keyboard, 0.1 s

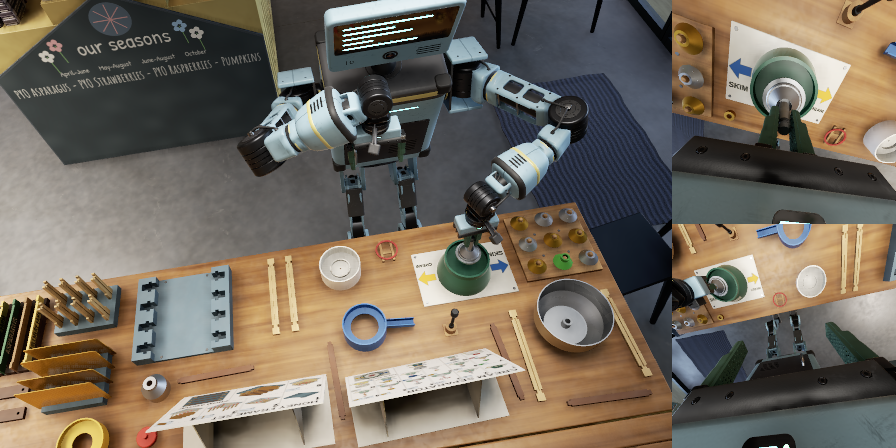R 20 975 845, 0 100 0, -99 0 -15, 110. L 286 1289 786, 0 100 0, -98 0 -21, 15. Base. Camera 1469, -7 83 56, 100 8 0

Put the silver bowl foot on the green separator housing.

L> f2 x6
